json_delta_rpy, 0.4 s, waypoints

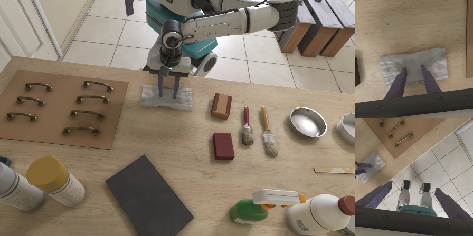R 366 70 250, 0 0 -100, 0 -100 0, 128. L 363 352 26, 0 0 -100, 71 -71 0, 42. Camera 728 748 666, -41 -37 -83, -75 65 8

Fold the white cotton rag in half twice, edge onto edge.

{"right": {"position": {"x": 0.0, "y": 0.0, "z": -0.1}}, "left": {"position": {"x": 0.1, "y": -0.1, "z": -16.0}, "rotation": {"roll": 0.0, "pitch": -0.1, "yaw": -0.1}}}
